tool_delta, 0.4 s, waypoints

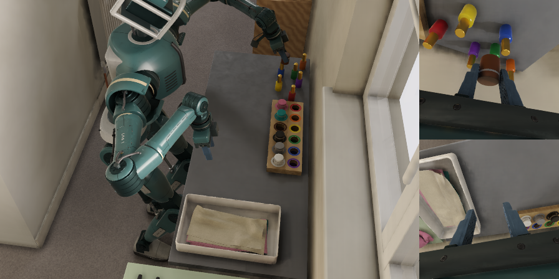R 1 1197 1023, 21 98 -2, 10 0 100, 46. L 312 1268 1592, 46 89 1, -2 0 100, 33. Base. Camera 1399, 0 75 67, 100 0 0

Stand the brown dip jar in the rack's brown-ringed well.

R500500500 L520344489510500520467 B500500500
